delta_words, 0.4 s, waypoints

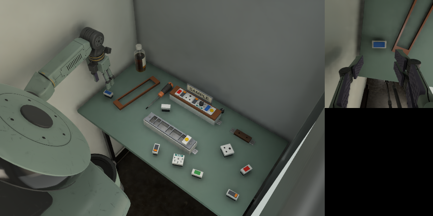R -279 1008 913, 0 100 0, 88 0 -48, 62. Base. Camera 1130, -1 80 60, 100 1 0

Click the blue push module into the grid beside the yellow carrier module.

R right 1 down 82 near 1 B500500500
